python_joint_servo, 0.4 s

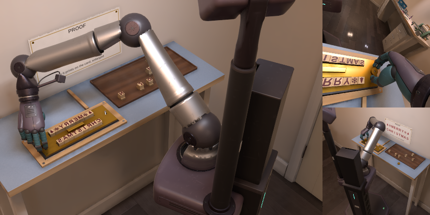R joints 18 52 51 74 -2 80 -105, 518 176 35, -1 0 -100, -63 77 0, 28, tips 15 25 124, 24 68 125, 6 68 125, -10 40 66, -21 39 60. Torso joints 566. Base. Camera -205 874 1013, 31 -68 -66, -90 -43 2
arm.servo_j([0.317, 0.906, 0.891, 1.285, -0.041, 1.393, -1.836])
arm.gripper.move(0.028)
arm.move_thumb(0.015, 0.025, 0.124)
arm.move_index(0.024, 0.068, 0.125)
arm.move_middle(0.006, 0.068, 0.125)
arm.move_ring(-0.010, 0.040, 0.066)
arm.move_little(-0.021, 0.039, 0.060)
torso.move(0.566)
base.move(0.000, 0.000, 0.000)

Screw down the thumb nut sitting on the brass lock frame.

arm.servo_j([0.316, 0.903, 0.889, 1.288, -0.045, 1.387, -1.836])
arm.gripper.move(0.005)
arm.move_thumb(0.015, 0.029, 0.124)
arm.move_index(0.024, 0.060, 0.126)
arm.move_middle(0.006, 0.061, 0.125)
